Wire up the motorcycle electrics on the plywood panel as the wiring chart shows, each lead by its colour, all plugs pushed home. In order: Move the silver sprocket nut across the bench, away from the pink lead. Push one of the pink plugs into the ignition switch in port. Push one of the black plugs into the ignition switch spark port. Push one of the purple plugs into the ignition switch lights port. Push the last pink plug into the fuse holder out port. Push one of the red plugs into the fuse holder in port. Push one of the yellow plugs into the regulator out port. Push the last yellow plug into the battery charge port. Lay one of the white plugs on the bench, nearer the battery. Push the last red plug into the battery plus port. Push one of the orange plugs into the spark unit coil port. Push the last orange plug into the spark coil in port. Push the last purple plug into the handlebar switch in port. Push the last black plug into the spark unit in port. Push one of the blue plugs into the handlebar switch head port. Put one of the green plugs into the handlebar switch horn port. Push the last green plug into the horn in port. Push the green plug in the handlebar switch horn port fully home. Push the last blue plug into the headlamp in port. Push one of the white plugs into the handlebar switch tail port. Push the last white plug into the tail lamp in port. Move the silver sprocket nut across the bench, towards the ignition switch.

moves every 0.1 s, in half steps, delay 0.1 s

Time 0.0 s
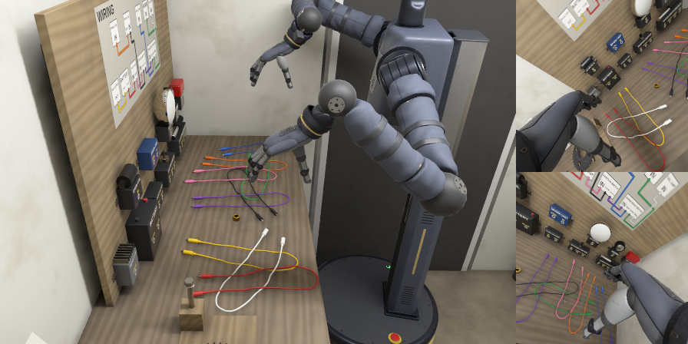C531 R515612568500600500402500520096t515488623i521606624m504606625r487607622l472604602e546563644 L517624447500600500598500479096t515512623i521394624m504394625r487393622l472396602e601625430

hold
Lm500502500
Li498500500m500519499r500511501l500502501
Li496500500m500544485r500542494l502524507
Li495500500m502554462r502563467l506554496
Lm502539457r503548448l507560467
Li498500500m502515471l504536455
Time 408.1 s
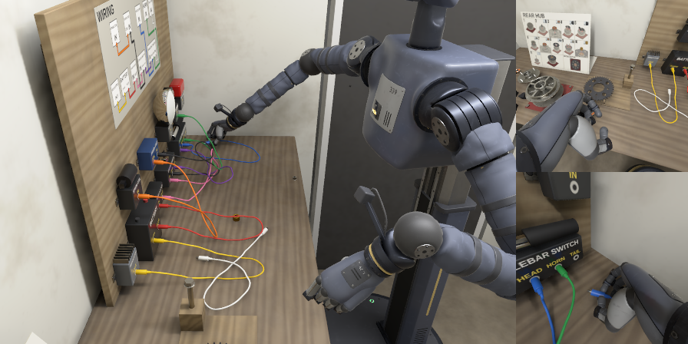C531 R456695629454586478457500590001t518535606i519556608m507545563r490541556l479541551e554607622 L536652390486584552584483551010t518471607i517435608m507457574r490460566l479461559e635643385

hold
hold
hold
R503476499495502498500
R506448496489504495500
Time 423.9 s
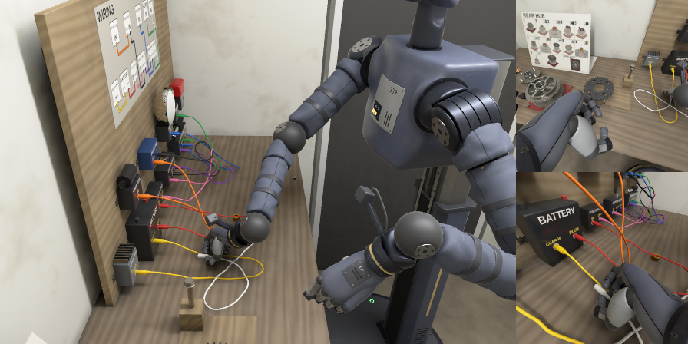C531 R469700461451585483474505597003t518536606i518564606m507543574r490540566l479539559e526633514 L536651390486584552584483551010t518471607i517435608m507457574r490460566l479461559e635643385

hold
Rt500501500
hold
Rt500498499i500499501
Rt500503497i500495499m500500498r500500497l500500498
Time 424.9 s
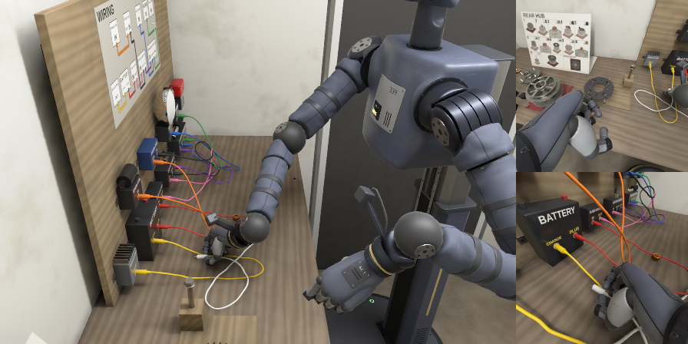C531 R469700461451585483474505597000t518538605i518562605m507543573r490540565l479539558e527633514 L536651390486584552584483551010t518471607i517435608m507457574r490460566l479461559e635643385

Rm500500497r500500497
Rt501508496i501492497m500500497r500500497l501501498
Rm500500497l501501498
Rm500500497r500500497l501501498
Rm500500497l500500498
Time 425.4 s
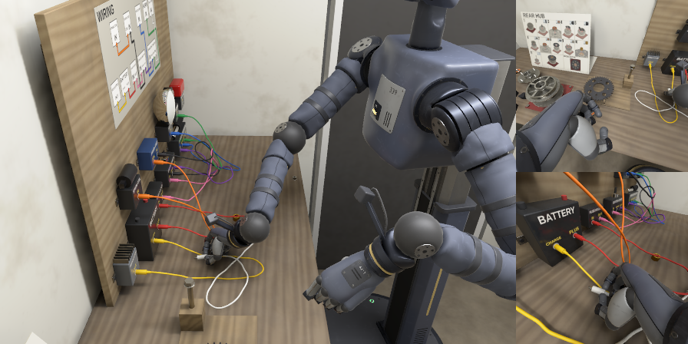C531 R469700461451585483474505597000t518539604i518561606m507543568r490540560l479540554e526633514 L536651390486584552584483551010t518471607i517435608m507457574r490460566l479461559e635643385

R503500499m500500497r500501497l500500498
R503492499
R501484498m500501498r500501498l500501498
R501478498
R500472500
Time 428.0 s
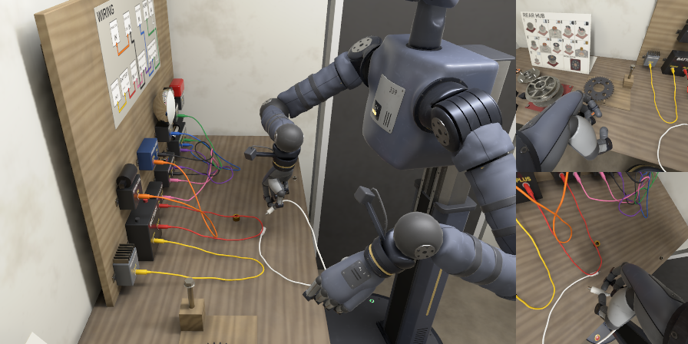C531 R519673487516589457463546580000t518539605i518560608m507545563r490543556l478542551e519632568 L536652390486584552584483551010t518471607i517435608m507457574r490460566l479461559e635643385

R504494609501502498500e532476611
R497490608502502501500e538466611
R494486607501504503500e544458607
R491482608500506504500t501510494i501489494e553450607
R489478607500508504500e558442601
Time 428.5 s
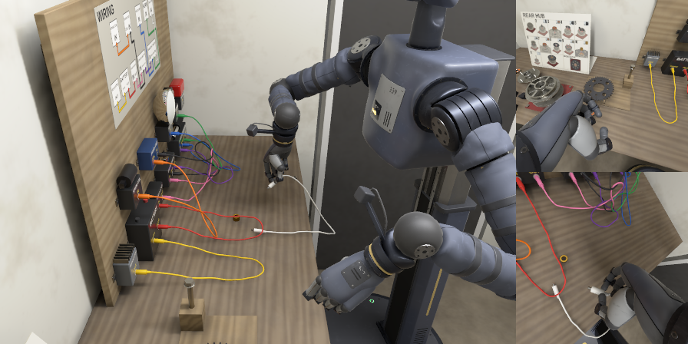C531 R518670517515589456464546581000t518539605i518560608m507545563r490543556l478542551e531622599 L536652390486584552584483551010t518471607i517435608m507457574r490460566l479461559e635643385

R488474604500508504500e565432595
R485470603502510505500
R484468598501510507500
R486470586501508507500
R489474569502508505500
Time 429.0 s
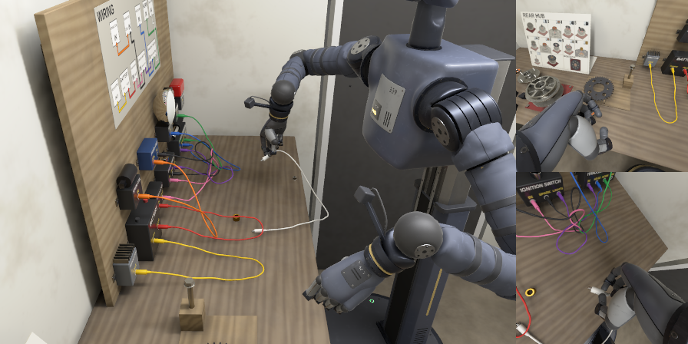C531 R514662545505589455469544584000t518539605i518560608m507545563r490543556l478542551e549603621 L536651390486584552584483551010t518471607i517435608m507457574r490460566l479461559e635643385

R490480552500508504500
R492486538501506503500
R495492520
hold
R500500500
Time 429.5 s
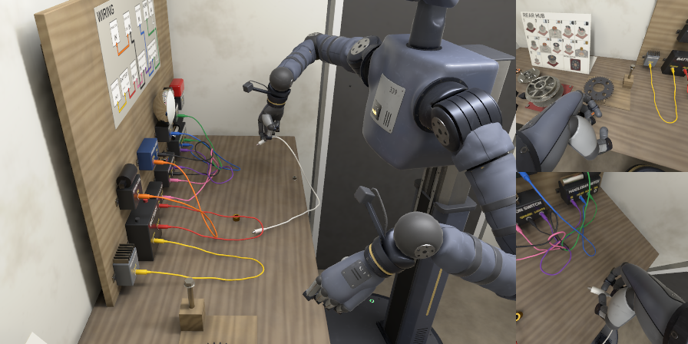C531 R511658556501590456472543586000t517539605i518560608m507545563r490543556l478542551e556596625 L536651390486584552584483551010t518471607i517435608m507457574r490460566l479461559e635643385

hold
hold
hold
hold
R489478504499500502500
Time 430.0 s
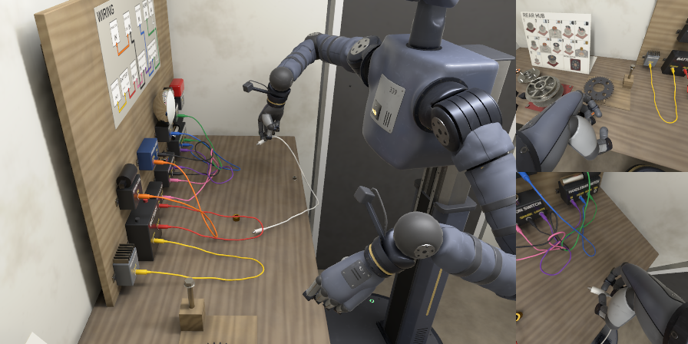C531 R511658556501590456472543586000t517539605i518560608m507545563r490543556l478542551e556596625 L536651390486584552584483551010t518471607i517435608m507457574r490460566l479461559e635643385

R475454506499502502500
R465430510500504504500
R458414512500506504500
R454406514500506504500
R452408518502506505500
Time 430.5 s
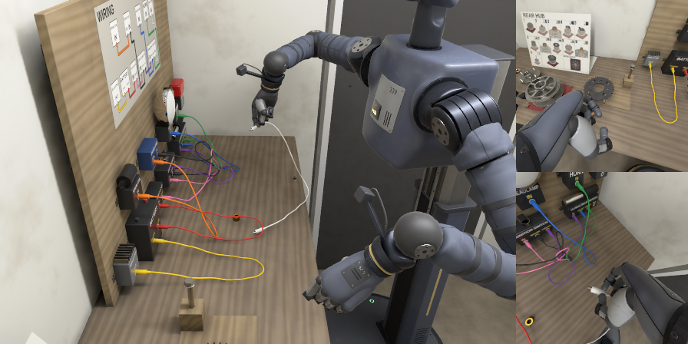C531 R503641558496589456473542587000t517539605i518560608m507545563r490543556l478542551e554593625 L536651390486584552584483551010t518471607i517435608m507457574r490460566l479461559e635643385

R454410523502508505500
R457412533502508505500
R463420549501508507500
R472430568501508507500
R483448587501508507500
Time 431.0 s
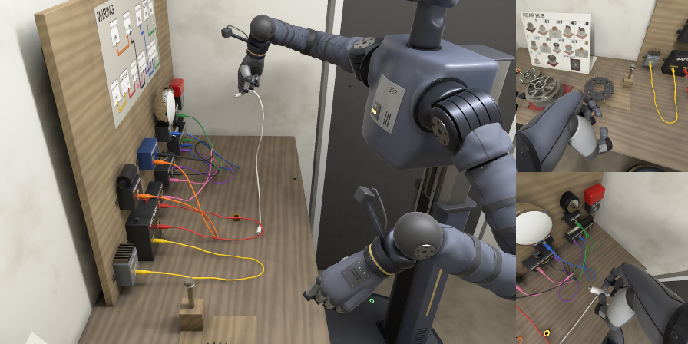C531 R490617568488590457477539589000t517539605i518560608m507545563r490543556l478542551e552590624 L535652390486584552584483551010t518471607i517435608m507457574r490460566l479461559e635643385

R492466597501508507500
R501480601501510507500
R506490604503510508500
R512498604503510508500
R517504604503510508500e588464509
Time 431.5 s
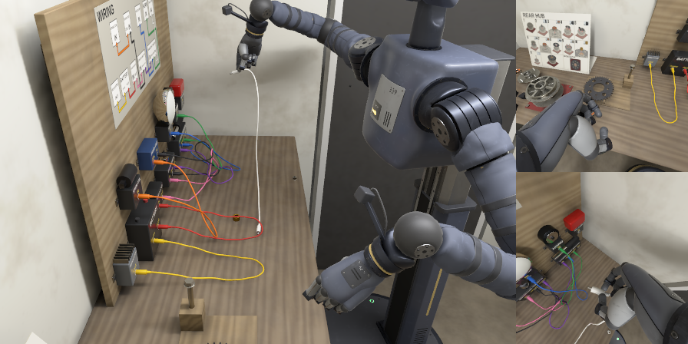C531 R489611596479589460482537591000t517539605i518560608m507545563r490543556l478542551e574580630 L536651390486584552584483551010t518471607i517435608m507457574r490460566l479461559e635643385

R520510603503510508500e582466502
R520516601502508510500e576470497
R524528598503508508500
R520538592503510508500
R508558580503510508500
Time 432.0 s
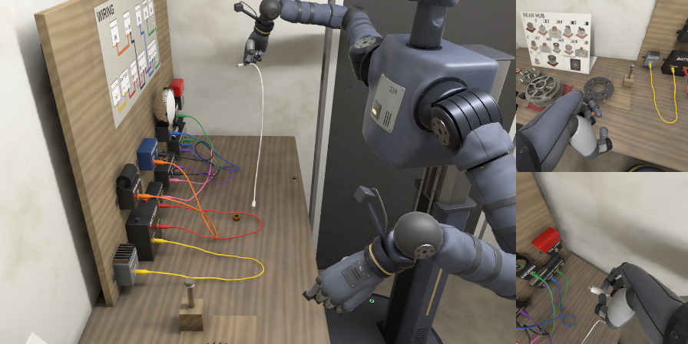C531 R494616624469588463487534593000t517539605i518560608m507545563r490543556l478542551e593572629 L536651390486584552584483551010t518471607i517435608m507457574r490460566l479461559e635643385

R494576563503510508500
R479590543504510506500
R468596523504508506500
R462598507503508508500
R458598496503508508500
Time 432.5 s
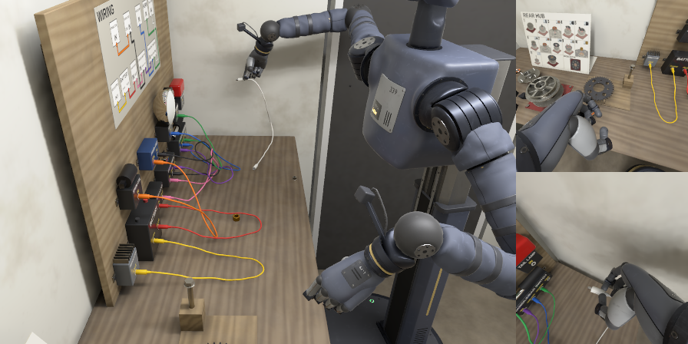C531 R489638637460586468493532595000t517539605i518560608m507545563r490543556l478542551e588574630 L536651390486584552584483551010t518471607i517435608m507457574r490460566l479461559e635643385

R456598491504508506500
R452598489504508506500
R448596488502508505500
R448594488502508505500
R447592487502506505500
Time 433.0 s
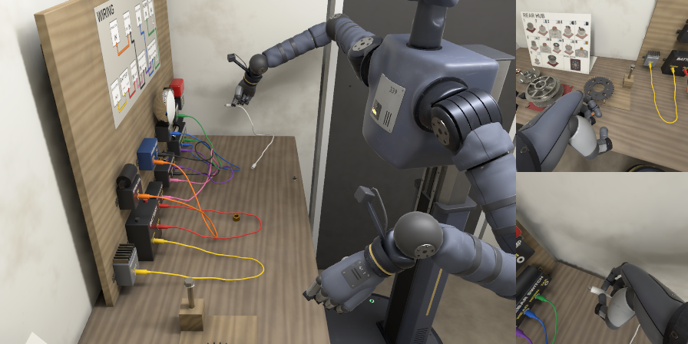C531 R476665636454584473498529596000t517539605i518560608m507545563r490543556l478542551e570585630 L536651390486584552584483551010t518471607i517435608m507457574r490460566l479461559e635643385

R440590486502506505500
R431582487503506503500
R424570488
R425550491
R433530494
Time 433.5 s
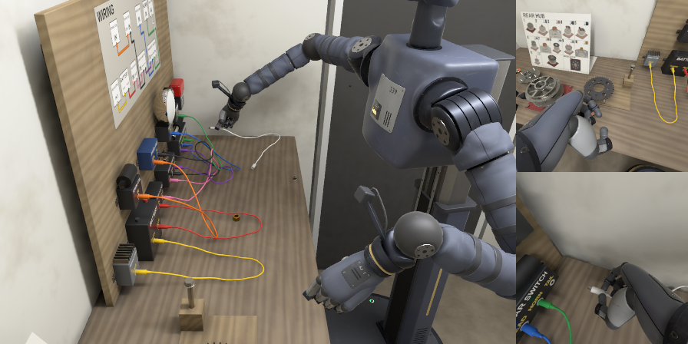C531 R458687633450584476500528596000t517539605i518560608m507545563r490543556l478542551e550601622 L536651390486584552584483551010t518471607i517435608m507457574r490460566l479461559e635643385

R445512495e452524470
R460506497
R470500499
R481502498
R490500498
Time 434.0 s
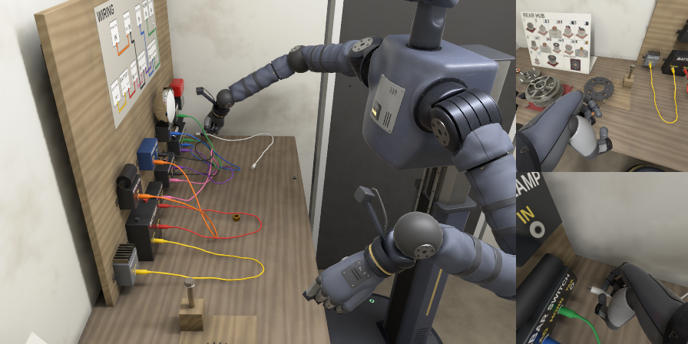C531 R446689633450583476500527596000t517539605i518560608m507545563r490543556l478542551e541606616 L536652390486584552584483551010t518471607i517435608m507457574r490460566l479461559e635643385

hold
hold
hold
hold
R492502499499500502500
R485504495499498502500
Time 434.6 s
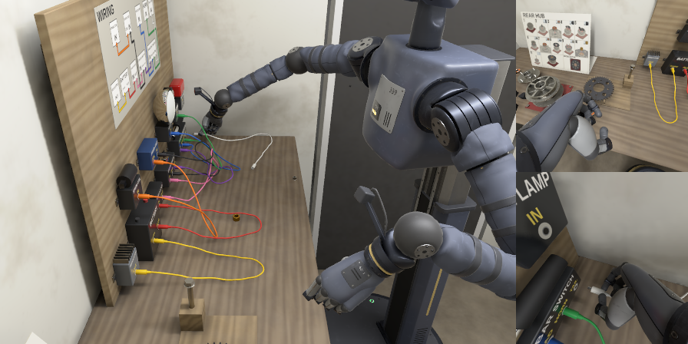C531 R445690632450583476500528596000t517539605i518560608m507545563r490543556l478542551e540606615 L536651390486584552584483551010t518471607i517435608m507457574r490460566l479461559e635643385

R481504494
R481502494500498500500
R484502497
R487502499
R491500500
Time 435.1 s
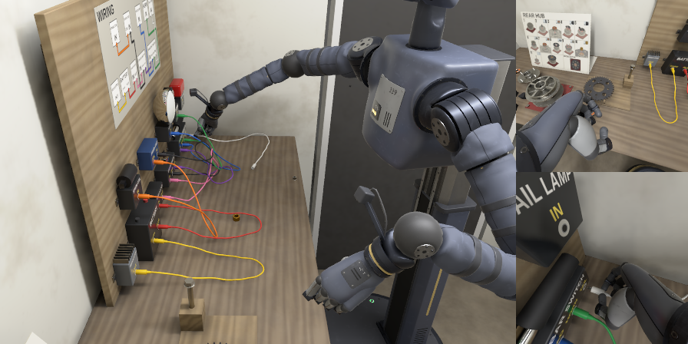C531 R440691631450583475499528596000t517539605i518560608m507545563r490543556l478542551e537609612 L536652390486584552584483551010t518471607i517435608m507457574r490460566l479461559e635643385

R493498501
R494500499
R494500499
hold
R496498500
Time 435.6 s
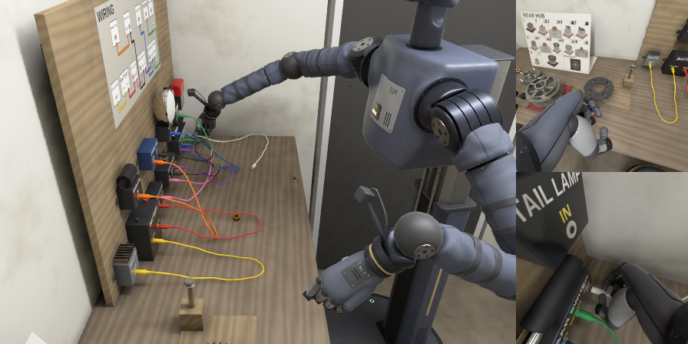C531 R439690631450583476499528596000t517539605i518560608m507545563r490543556l478542551e535609610 L536651390486584552584483551010t518471607i517435608m507457574r490460566l479461559e635643385

R495498502
R494498499 L500500500
hold
R495500498
hold
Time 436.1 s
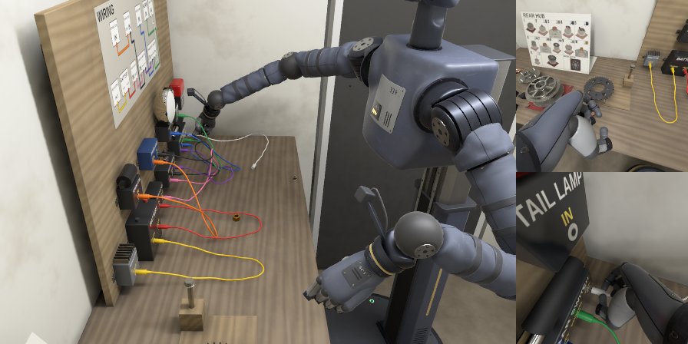C531 R438690631450583476499527596000t516539605i518560608m507545563r490543556l478542551e535609610 L536651390486584552584483551010t518471607i517435608m507457574r490460566l479461559e635643385

hold
R495498496t504512494i503487492
R494498495t504517489i504483488
R489498495t504518489i504482488
R483498494
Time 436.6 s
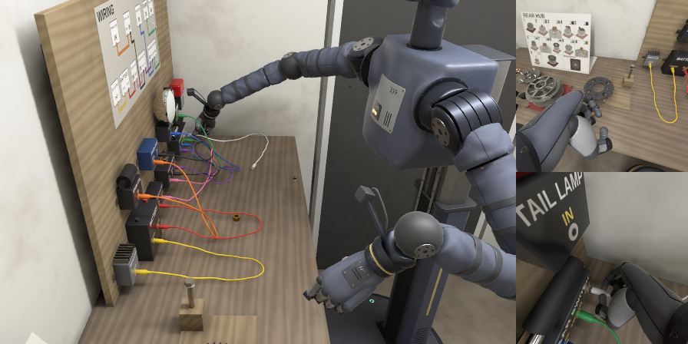C531 R438690631450583476499527596000t516539605i518560607m507545563r490543556l478542551e535609610 L536651390486584552585483551010t518471607i517435608m507457574r490460566l479461559e635643385

R481496494
R477496492
R473498492
R471498491499498502500
R469496491t506518489 L496502498
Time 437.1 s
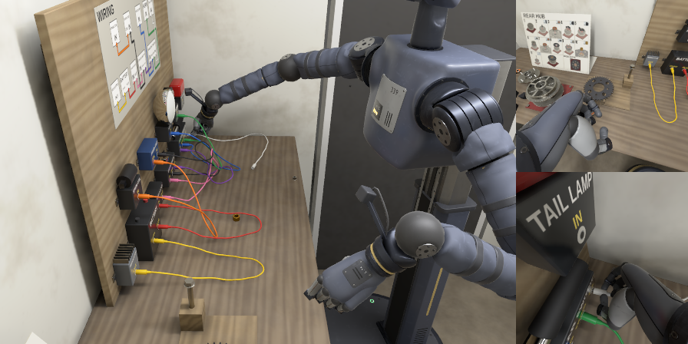C531 R436690631450583476500527596000t514540605i518560607m507545563r490543556l478542551e532611607 L536651390486584552585483551010t518471607i517435608m507457574r490460566l479461559e635643385

R471496491
R474496490
R480498491
R493498492
R501498494
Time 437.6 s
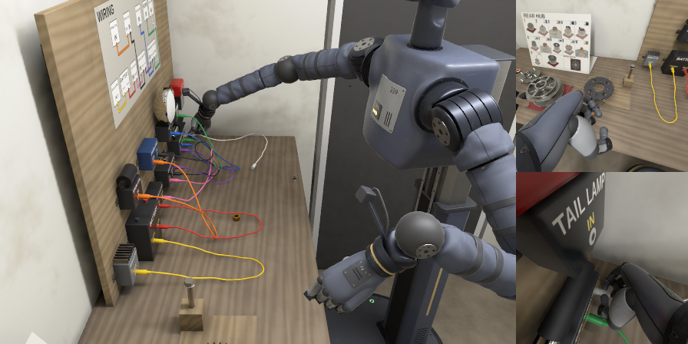C531 R434690631450583476499527596000t513540605i518561608m507545563r490543556l478542551e531611606 L536651390486584552584483551010t518471607i517435608m507457574r490460566l479461559e635643385

R507500494
R512500497 L498500499
R512498497
R512498499
hold
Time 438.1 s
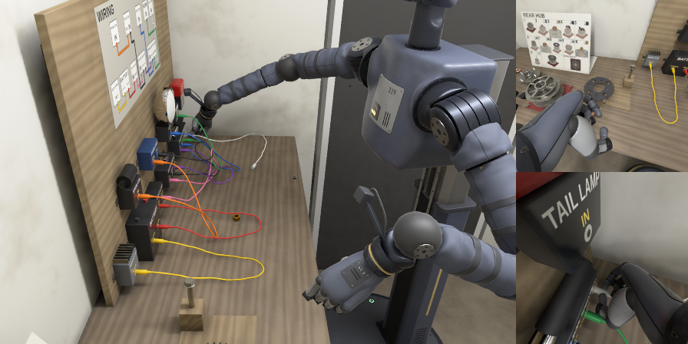C531 R435690630450583475498528596000t517540605i518561608m507545563r490543556l478542551e533610608 L535652390486584552584483551010t518471607i517435608m507457574r490460566l479461559e635643385

R511498500 L502500501
hold
hold
R508498501 L505498498
hold
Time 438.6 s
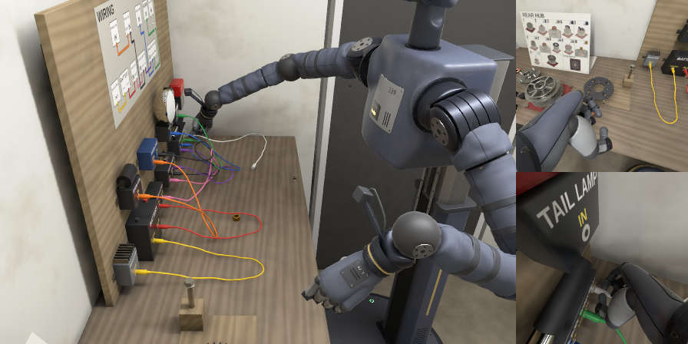C531 R436690630450583475498528596000t517540605i518561608m507545563r490543556l478542551e534610608 L535652390486584552584483551010t518471607i517435608m507457574r490460566l479461559e635643385

Rt502514491i503485491
Rt501505497i501495497 L503500499
Rt500499500i499500500
Rt500498500i499502500
R506500501t499497500i499503500
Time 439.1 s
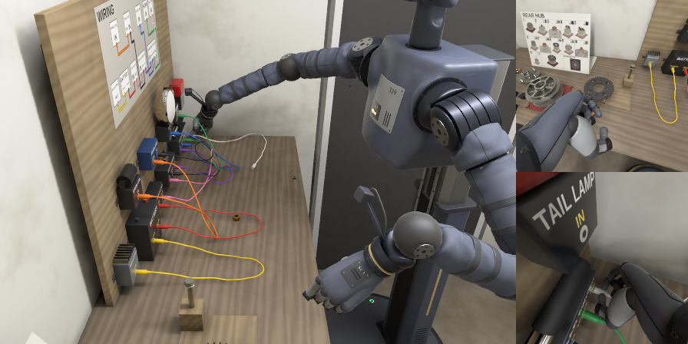C531 R436690631450583475498528596000t518538606i518562608m507545563r490543556l478542551e534610609 L536652390486584552585483551010t518471607i517435608m507457574r490460566l479461559e635643385

R503502499t500497501i500503500
Rt500498500 L500500500
Rt500496500i500499500m500499504r500498503l500498503
Rt500496500m500499506r500497504
Rt500496500m500500506r500500505l501498506
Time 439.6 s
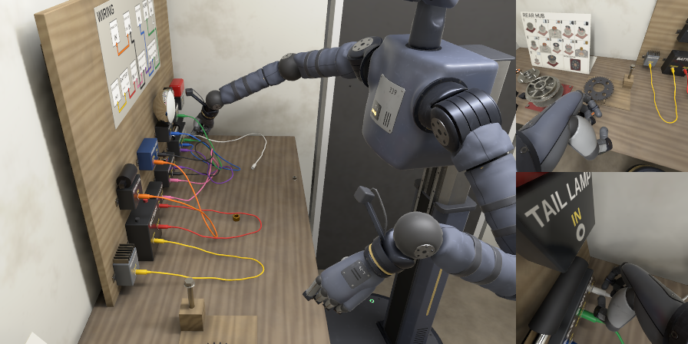C531 R437690631450583475499528596005t517533606i518563608m507544567r490541559l478540553e534610609 L536652390486584552584483551010t518471607i517435608m507457574r490460566l479461559e635643385

Rm500500506r500500504l501500504
R505500502500502500500m500499505r500500502l501500502
R511500505500504500500r500500502l500500502
R515500507r500500502
R516500507r500500502l500500502
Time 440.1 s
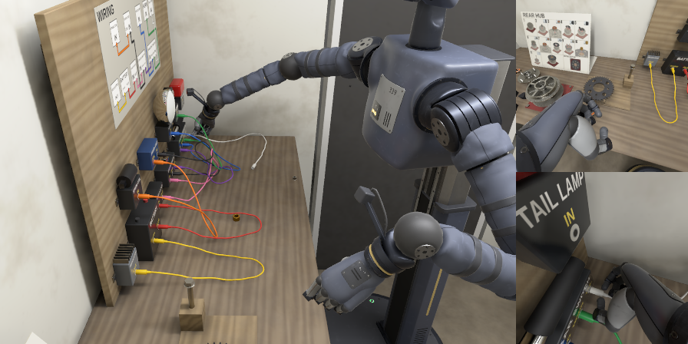C531 R439690632449583476500528596007t517531606i518563608m507543573r490541564l478540558e536609610 L536652390486584552584483551010t518471607i517435608m507457574r490460566l479461559e635643385

Rr500500502
Rm500500501
Rr500499501
Rt500504501i501494500r500499501l501499501
hold
